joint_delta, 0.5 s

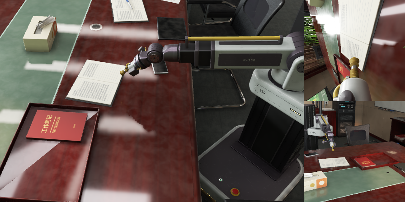R joints 50 82 42 42 1 -34 -107, 506 -533 91, 48 -56 -67, -63 31 -71, 40. Torso joints 564. Camera 1190 331 1000, -51 -50 -70, -74 68 6

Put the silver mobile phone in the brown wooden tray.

R593499471471498463418500
